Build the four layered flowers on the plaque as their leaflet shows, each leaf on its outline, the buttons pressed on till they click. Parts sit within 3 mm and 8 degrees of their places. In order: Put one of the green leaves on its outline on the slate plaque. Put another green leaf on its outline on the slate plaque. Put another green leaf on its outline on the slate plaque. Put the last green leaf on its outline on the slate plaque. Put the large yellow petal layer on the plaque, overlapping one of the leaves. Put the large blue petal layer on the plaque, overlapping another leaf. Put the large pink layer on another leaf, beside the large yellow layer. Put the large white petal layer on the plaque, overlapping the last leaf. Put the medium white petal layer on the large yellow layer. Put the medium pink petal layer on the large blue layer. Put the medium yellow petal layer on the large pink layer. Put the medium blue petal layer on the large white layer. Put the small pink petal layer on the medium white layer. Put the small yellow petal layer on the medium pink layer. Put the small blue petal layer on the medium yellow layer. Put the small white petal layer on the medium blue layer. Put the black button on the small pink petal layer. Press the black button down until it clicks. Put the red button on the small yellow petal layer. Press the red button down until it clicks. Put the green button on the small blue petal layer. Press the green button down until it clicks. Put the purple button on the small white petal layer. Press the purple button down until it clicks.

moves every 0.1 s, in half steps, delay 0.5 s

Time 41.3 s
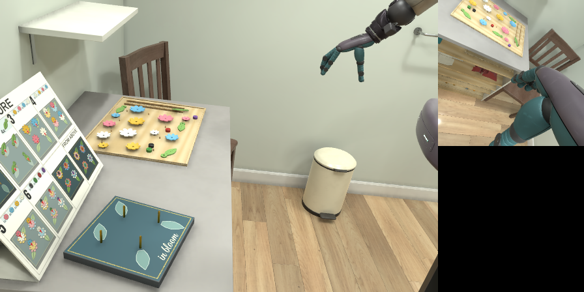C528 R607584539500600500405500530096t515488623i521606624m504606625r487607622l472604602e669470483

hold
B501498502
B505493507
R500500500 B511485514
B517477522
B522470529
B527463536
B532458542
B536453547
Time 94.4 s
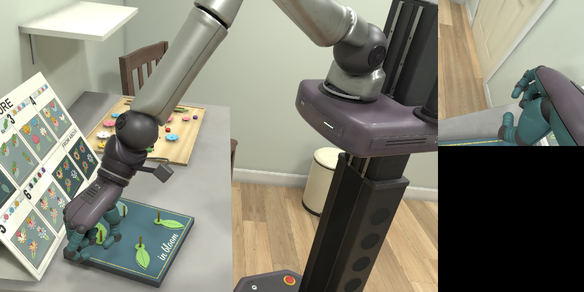C528 R459631374505600493435498424014t517527606i517567608m506543574r490540566l478539560e514509432

hold
hold
R503500518500504500500t499496500i499504500
R505500534500508500500
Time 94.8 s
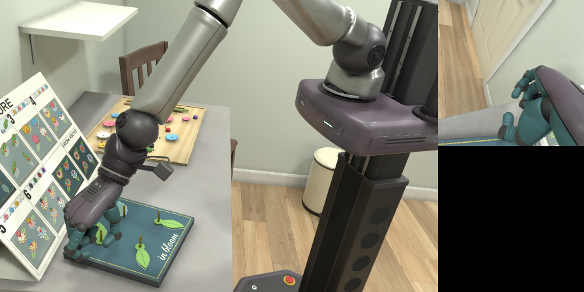C528 R459631375505600492435498424014t517527606i517567608m506543574r490540566l478539560e514509432

R511502567502518499500e491482544
R515504596502526499500e505472526
R520506623503534498500
R521506637504538499500
R521506647504544499500
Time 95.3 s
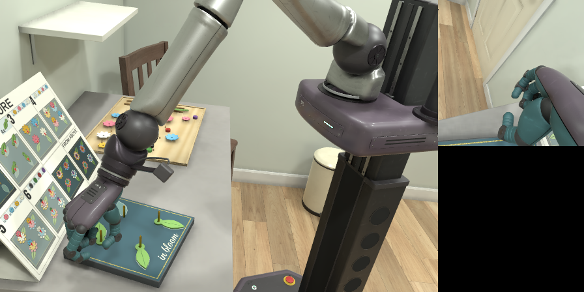C528 R459631377505600493434498425018t517524606i517570608m506543574r490540566l478539560e514509434

R518506652504548499500e525478473
R517506655506550498500e516486485
R518506652506550498500e509490496
R519506651505550496500
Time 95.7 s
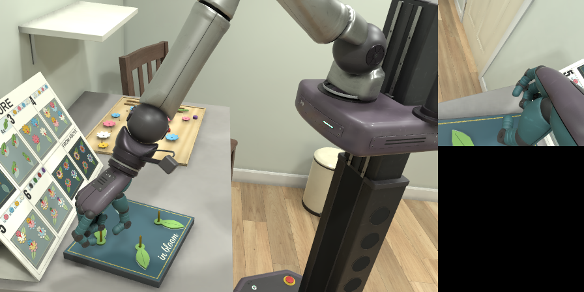C528 R461632393505600493423500436020t517523606i517571608m506543574r490540566l478539560e516504435

R521502650505550496500
R519500648505552496500
R520498646505552496500e498502501
R519500641505552496500e494506505
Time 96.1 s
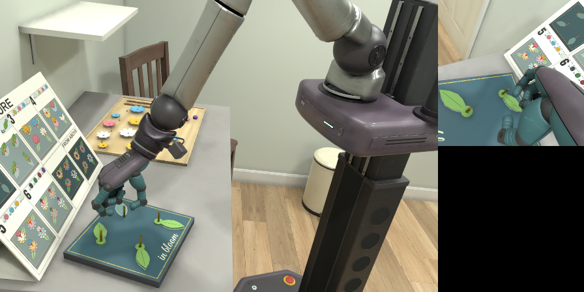C528 R464633416505600494410502457020t517523606i517571608m506543574r490540566l478539560e519501432

R519504641504552495500e488512504
R519510638504552495500e484522505
R518514637502552496500e478532504
R518516637502550496500e474534509
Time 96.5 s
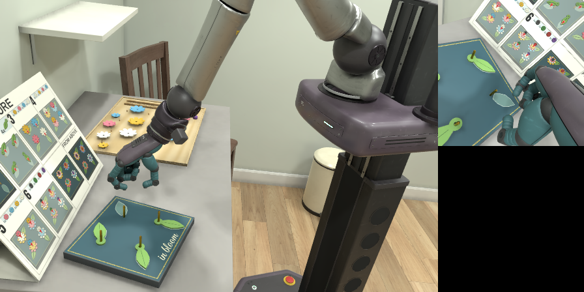C528 R466634436505600495402504480020t517523606i517571608m506543574r490540566l478539560e520500433

R517512635502550496500e473532518
R518510637502552493500e472528526
R517508635501552494500e473520543
R518506637501552494500e471512565
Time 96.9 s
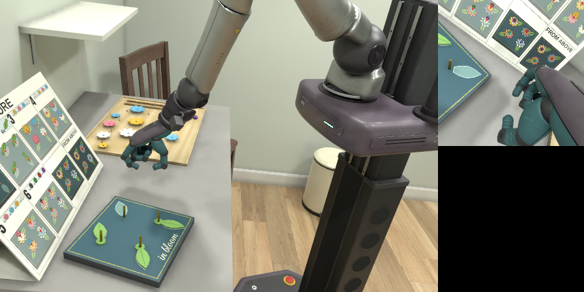C528 R469635461506600495401507512020t517523606i517571608m506543574r490540566l478539560e517503434

R518506637501552494500e472506579
R519506638501552494500e474508582
R519506638501552494500
R519508638501552494500
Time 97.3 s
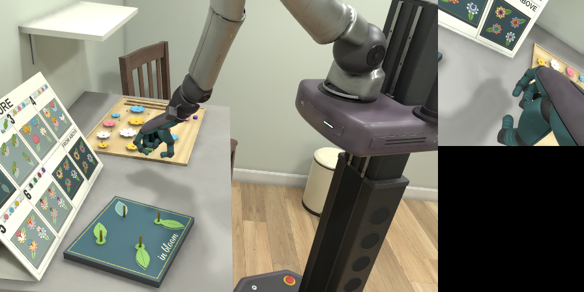C528 R471637479507600494407509535020t517523606i517571608m506543574r490540566l478539560e513507438

R519506638499550496500
R521506640499550496500
R520506643499552496500
R520506646499552496500
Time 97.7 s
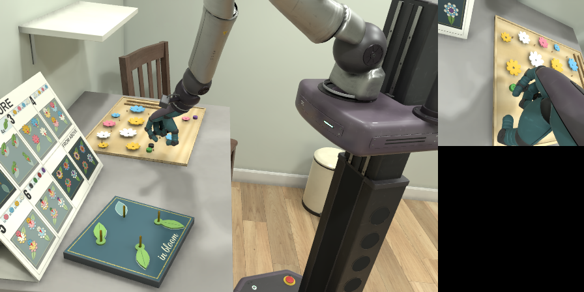C528 R474638503509599491423512562020t517523606i517571608m506543574r490540566l478539560e509508451

R521506647498552494500
R521506650496550495500e541508660
R522504652498550497500e546518651
R522506649496550498500
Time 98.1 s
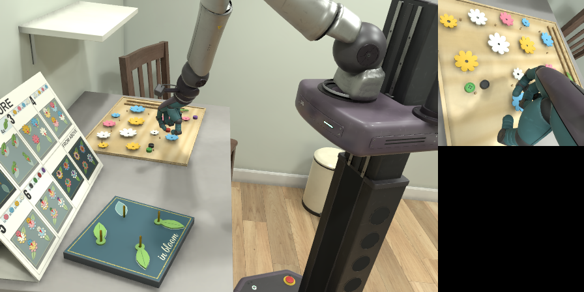C528 R477640521509599489440514579020t517523606i517571608m506543574r490540566l478539560e508508470

R522506649496548498500
R523508650496548498500
R522508649498544497500
R521508637498540497500e557564605
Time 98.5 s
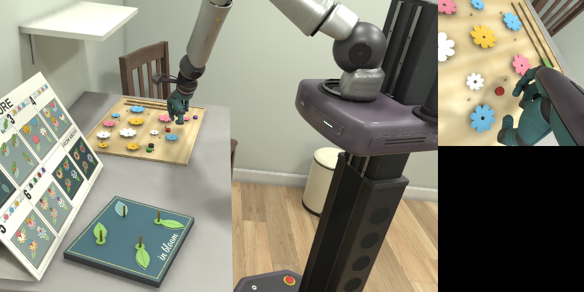C528 R479641544508599485465517592020t517523606i517571608m506543574r490540566l478539560e513508495

R521510620498534497500e548566587
R517510592497526500500
R513510563498518501500
R508508534
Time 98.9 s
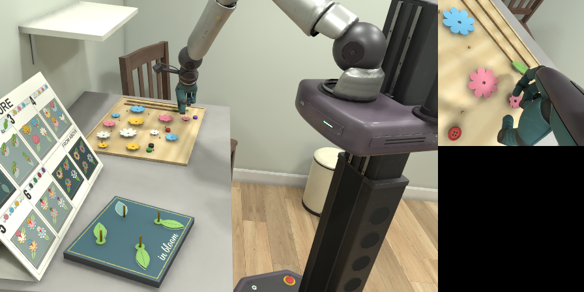C528 R482642568505598481490519598020t517523606i517571608m506543574r490540566l478539560e522515516

R504504515500506500500
R502500506
hold
hold
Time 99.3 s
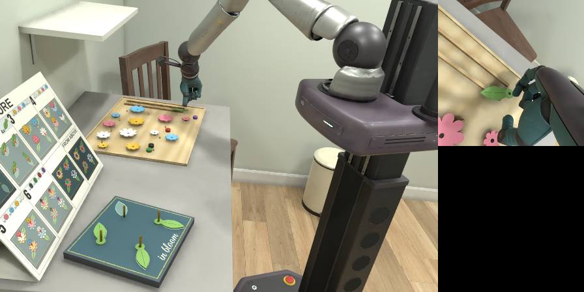C528 R485644587503598478509521597020t517523606i517571608m506543574r490540566l478539560e528524527

hold
hold
hold
R502498496
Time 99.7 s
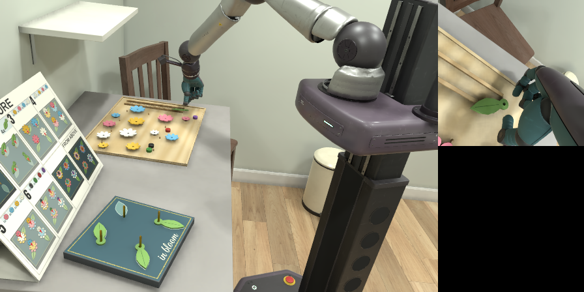C528 R485645589502598478512521597020t517523606i517571608m506543574r490540566l478539560e529526529

hold
R502498496
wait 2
R502486499
R502476499
R502468499
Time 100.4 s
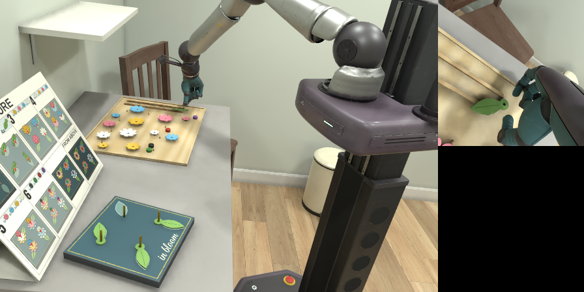C528 R485645589502598478512521597020t517523606i517571608m506543574r490540566l478539560e529526528

R502468499
R503476498
hold
hold
R503496500
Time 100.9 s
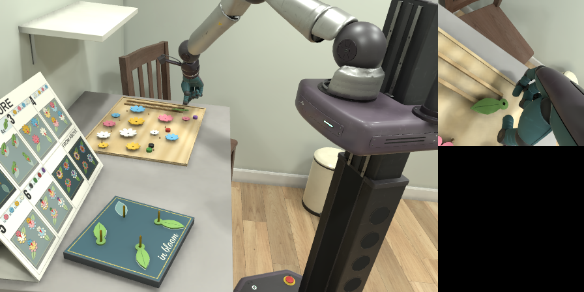C528 R485643589502598478512521597020t517523606i517571608m506543574r490540566l478539560e529524528

hold
hold
hold
Ri500501500
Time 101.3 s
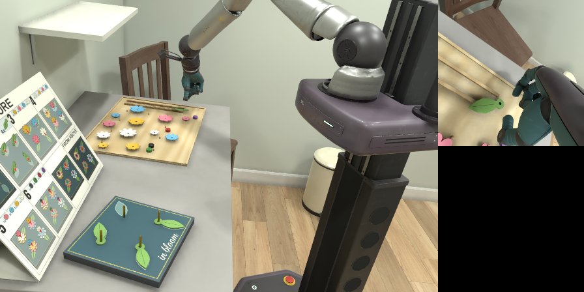C528 R485640589502598478512521597020t517523606i517571608m506543574r490540566l478539560e530522528

Rt513506503i500508503m499500506r500500501
Rt537524501i500531508m498510531r500500517l500500504
Rt548544490i502557498m497553551r496527549l497508529
Rt538558475i506559487m498597530r493579547l487543544
Rt509559466i509537485m500598496r493598517l480575525
Rt491541474i508516488m501561476r496575487l481571500
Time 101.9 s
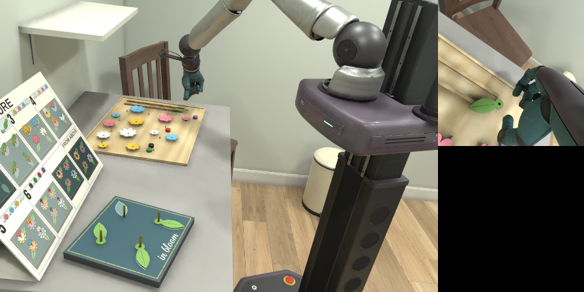C528 R485640589502598478512521597019t523525608i516576610m506543578r490540567l478539560e530522528

Rt488522485i505504496m501514491l494540487
Rt493506498i503498502m500492507r500510492l500513491
Rt495493510i502487512m500450522r501479513l502497502
Rt488485517i503480516m501406498r505423512l507459513
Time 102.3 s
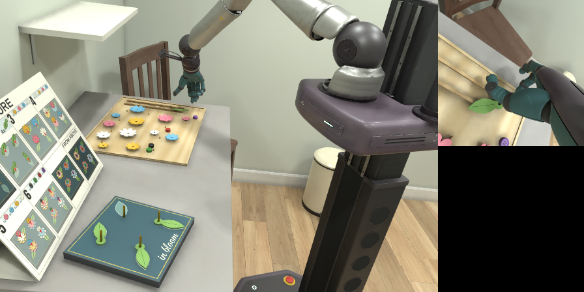C528 R485640589502598478512521597035t569590582i523639602m504641613r483623615l462593603e530522528

Rt480480517i502478516m501406456r507399474l516424492
Rt479484510m501442442r506426445l516429462
Rt484492503i500492505r503472445l516463454
R502498499t494496501i500492503l506494469
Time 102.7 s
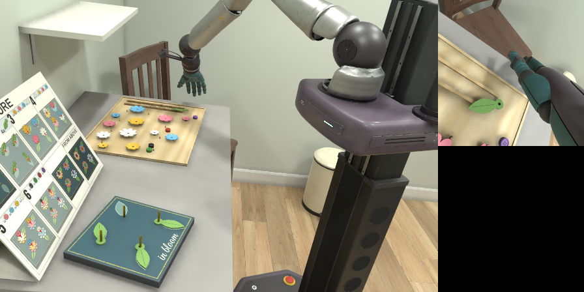C528 R485640589502598478512521597019t558601577i527637603m504634618r483637605l460617592e530522528

Rt498497501m500500493l500501489
R502500496503500500500t500497501m500501495r500500497
R499502486506500501500
R495508471511500502500
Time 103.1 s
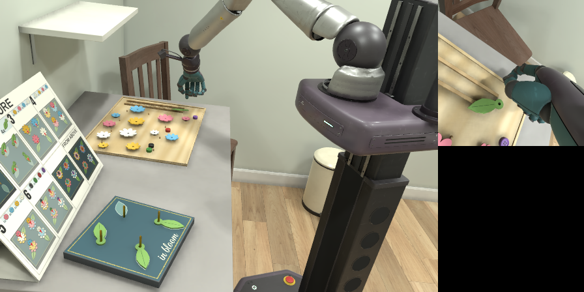C528 R485640589502598478512521597000t533581594i529615619m505540570r490537563l478536562e530522528

R490516447523500500500
R486524428534500502500e398500379
R483526418538500501500
R482522420540500503500
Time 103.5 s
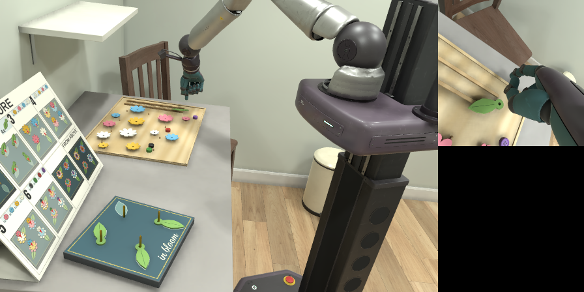C528 R485640588502598480512520597000t533578595i529610621m505540564r490537559l478538555e529522527

R486516435531500501500
R491512452524500502500
R497510472
R499512486
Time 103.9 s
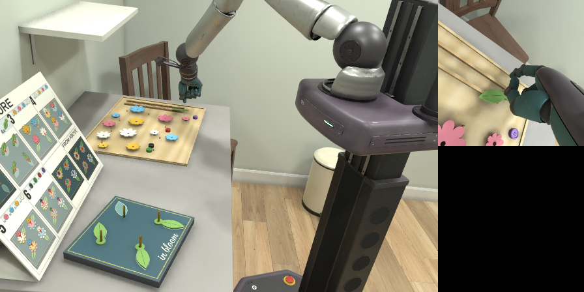C528 R482644578501600496512504599000t533578595i529610621m505541564r490537558l478538555e517521513

R501512494
R502510499
R502506499
hold
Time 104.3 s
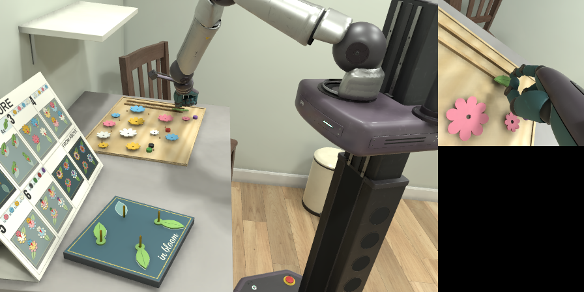C528 R481646571500600508512492599000t533578595i529610621m505541564r490537558l478538555e506526494

Ri499499501
hold
hold
hold
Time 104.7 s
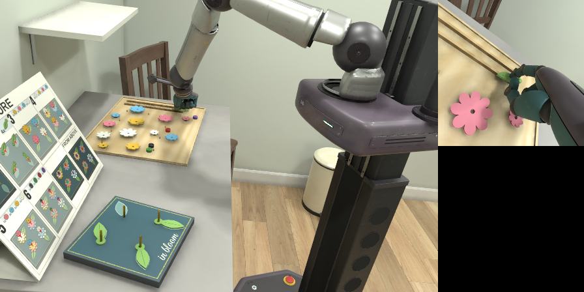C528 R481648571501600509512491599000t533578595i529610621m505541564r490537558l478538555e505528493

Ri500499500
R502500499499498498500
hold
R502500496
R504500492
R505502486i501499501
R505502484
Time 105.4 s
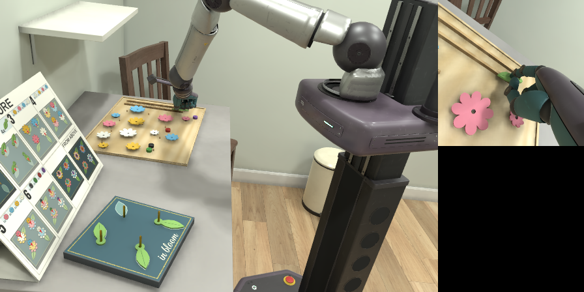C528 R481648571501600509511491599000t533578595i528610621m505541564r490537558l478538555e505528493

R506500481i500497502
R506500481
R506502481i499495502
R507502482i499494502
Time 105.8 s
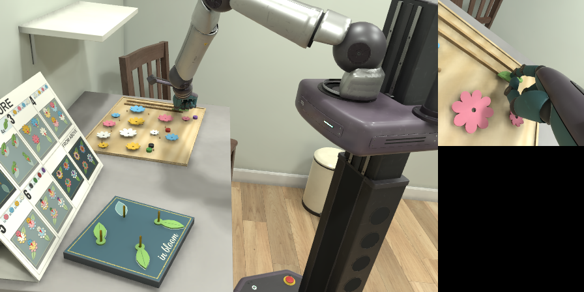C528 R481648570501600509511491599000t533578595i529612620m505541564r490537558l478538555e505528492

R508502481
R508502481
R507502482
R507500482
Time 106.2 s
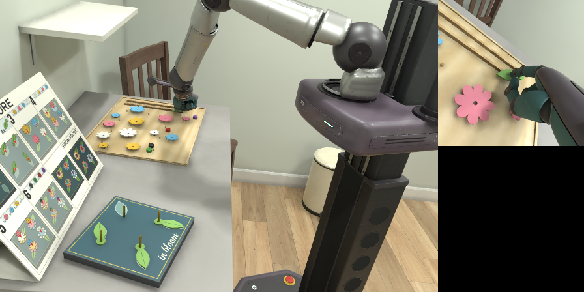C528 R481648568501600509511491599000t533578595i530613621m505541564r490537558l478538555e504527490

R504500485
Ri500502499
hold
R503498498
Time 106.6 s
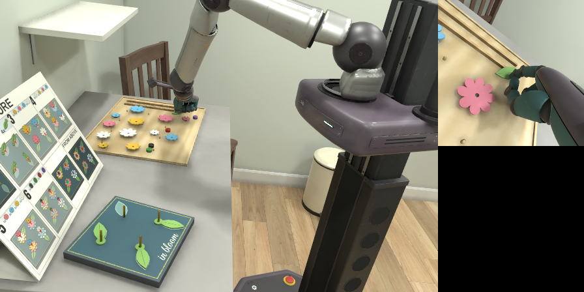C528 R482649565501600509511491599000t533578595i529607622m505541564r490537558l478538555e503527487

hold
Ri500501500
hold
R502492499
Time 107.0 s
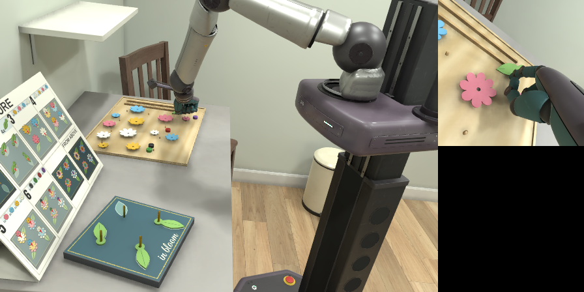C528 R482649563501600509511491599000t533578595i529610622m505541564r490537558l478538555e503527486

R502480499
R502462499
R503440500
R503432500
R504440499
R502458499
hold
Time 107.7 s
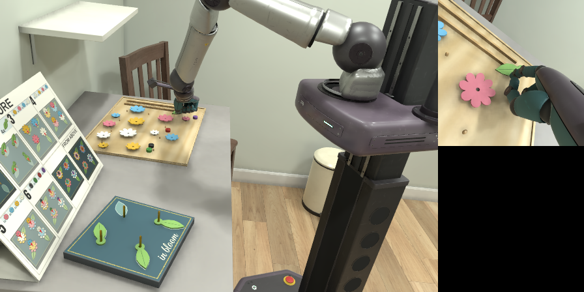C528 R482646563501600509511491599000t533578595i529610622m505541564r490537558l478538555e504525486

hold
hold
hold
hold
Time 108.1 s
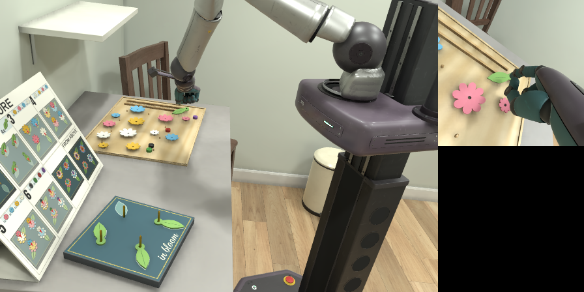C528 R482637563501600509511491599000t533578595i529610622m505541564r490537558l478538555e507516487

Rt500493508i498499501
Rt497472524i494498501m500500503r500501501
Rt491444531i489497502m501501505r500500502l501500501
Rt484422521i490496502m501503508r500501505l501500502
Rt487442508i493497501m501502507r500503507l501501504
Rt490462497i496498501m500502505
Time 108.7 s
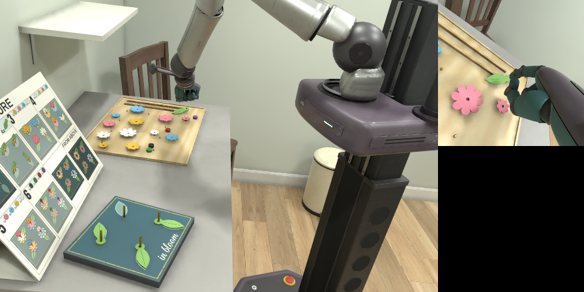C528 R482636563501600509511491599000t533578595i529610622m505541564r490537558l478538555e507515487

Rt495483496r500502503
hold
Rl500501501
R504500502498500501500t500514501i500484501
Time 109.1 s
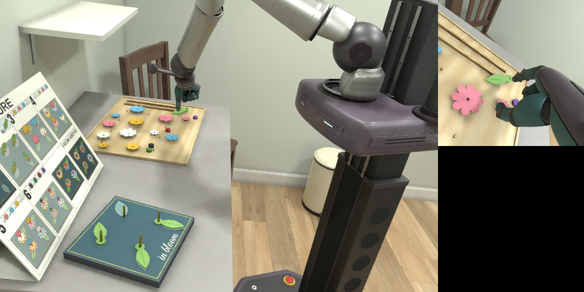C528 R482636563501600509511491599046t522514628i518607623m506542571r490538562l479537556e507515487

R506502511496500501500t500511501i500482497
R509508528488498501500t500512500i500484495
R512514549480496500500t500508496i501486483e537496595
R517518565472494499500t500511489i501489486
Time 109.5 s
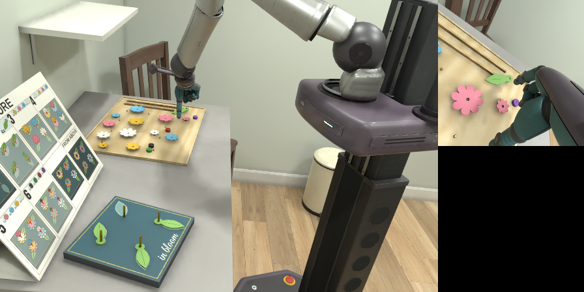C528 R482636563501600509511491599071t515488623i515605624m506543574r490540566l479539559e507515487

R519522578466494498500t500512483i501490490
R519522581464492499500t500510486i500498498
R518522577467494500500t501511492i501496500
R514520562473494501500t500501501i501496499m500500499l500500499
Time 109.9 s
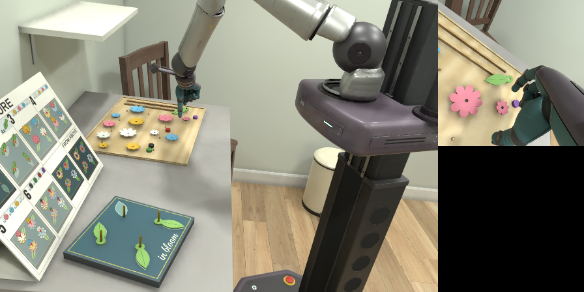C528 R483638566501600504510496599045t515503624i515583618m506543574r490540566l479539560e509515494

R513518543481496502500t500500499i500497500m500501500
R509512526487496502500t500500499i500499500m500501500
R507508512t500505497i500497499m500500499r500500498l501500499
Rt501504499i500500499m500499500r499500500l501500500
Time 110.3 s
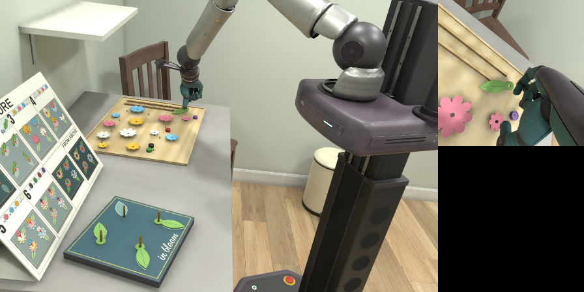C528 R485642578503599486507514599027t516517607i516574608m506543574r490540566l479539560e523516518

R503502500t500502499i500498499
Rt501501500i500502501m500500501r500500501l500500501
hold
hold
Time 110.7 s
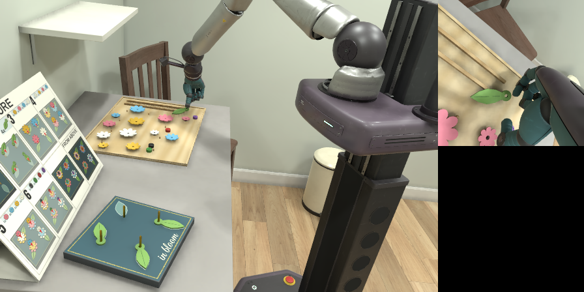C528 R487644583503597477504523597022t516521606i517570607m506544574r490540565l479539559e530521528

R502496499502496499500
R502496499503492498500
R502494499508480497500
R500492500510472497500
R499492498512462496500
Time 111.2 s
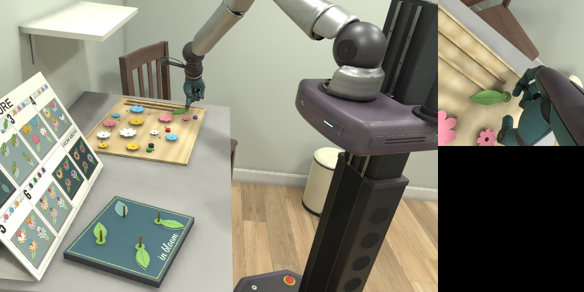C528 R487645583502597477504523597020t517522606i517572608m506544574r490540566l479539560e531521528

R498490501515458496500
R498492501515454496500e483486478
R500494503516454498500
R500496503516454498500
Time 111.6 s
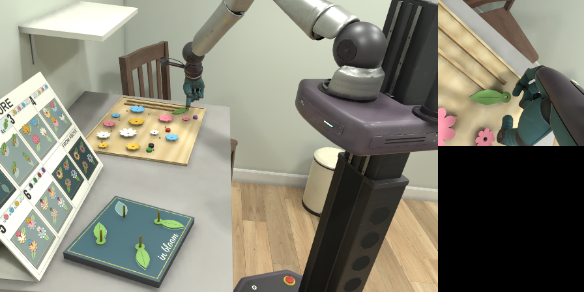C528 R487644583506598480497521598020t517522606i517572608m506544574r490540566l479539560e530520527

R500496503517454500500
R500498503517454500500
R501500502517454500500
R501500502516454501500e415540404
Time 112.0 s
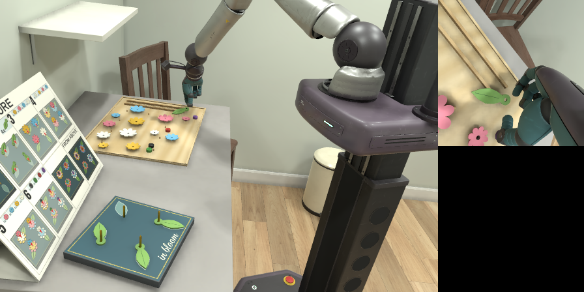C528 R486643584512599491471512595020t517522606i517572608m506544574r490540566l479539560e528518524

R501498502515454504500e410560395
R500494503516454505500
R498494504516452505500
R498492507518452507500
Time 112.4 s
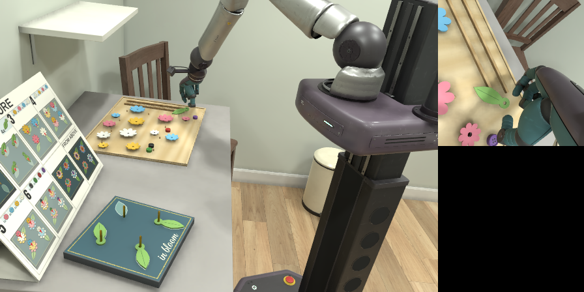C528 R486643586513599503449504586020t517522606i517572608m506544574r490540566l479539560e521518518

R500494507516454508500
R502496506514458509500
R501498504513464508500
R502498503509474506500
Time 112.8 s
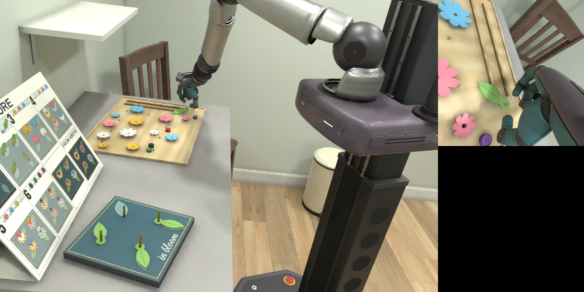C528 R486643586510599512431498572020t517522606i517572608m506544574r490540566l479539560e509528503

R502500503505482504500
R503500500502490503500
hold
R502498499501498502500
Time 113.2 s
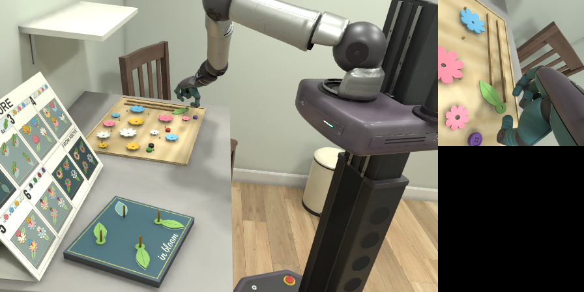C528 R485643588501597522415489552020t517522606i517572608m506544574r490540566l479539560e506536499

hold
hold
hold
R503508498503500500500
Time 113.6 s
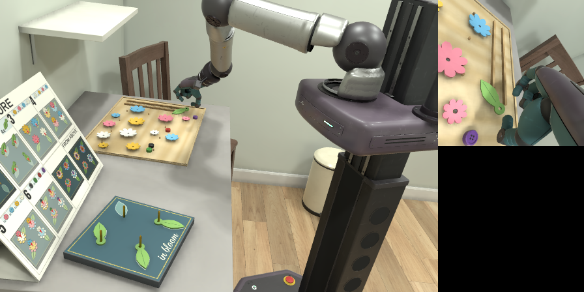C528 R485643588498597524412487547020t517522606i517572608m506544574r490540566l479539560e506538500

R503520498
R503530498504498502500
R502532499
R503528500
R503518500
hold
